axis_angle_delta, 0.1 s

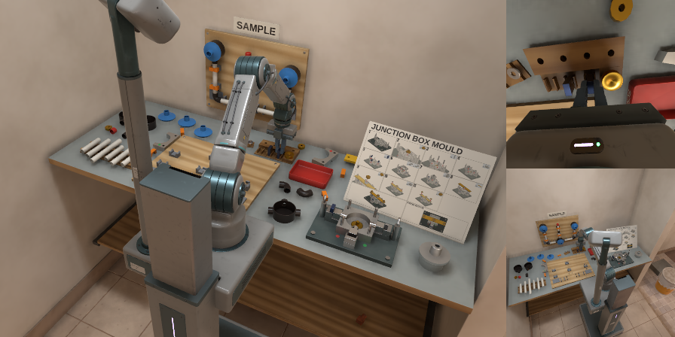R 643 51 891, 0 -1 -100, 0 -100 1, 11. Base. Camera -770 -467 1868, 74 33 -58, 43 -90 4

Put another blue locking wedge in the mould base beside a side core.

position: 0.0 0.0 0.9; gripper: 0.0
base: 0.0 0.0 0.0
